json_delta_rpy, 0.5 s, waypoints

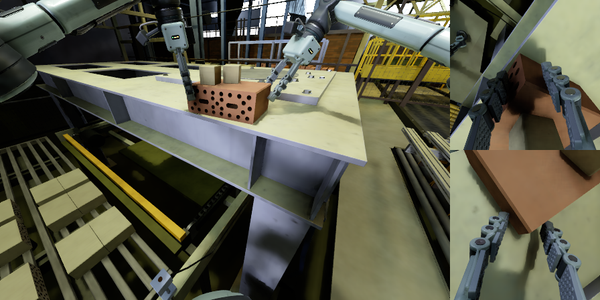R 633 -245 1059, 2 55 -83, 99 10 9, 47. L 661 8 1065, 9 -13 -99, 99 10 8, 48. Camera 157 -15 1169, 82 -15 -55, -17 -98 0

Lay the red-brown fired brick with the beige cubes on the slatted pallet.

{"right": {"position": {"x": -6.3, "y": 16.5, "z": 31.7}, "rotation": {"roll": 2.8, "pitch": -0.9, "yaw": -0.4}, "grip": 0.39}, "left": {"position": {"x": -14.4, "y": -20.1, "z": 31.4}, "rotation": {"roll": -3.1, "pitch": -1.2, "yaw": -2.5}, "grip": 0.39}}
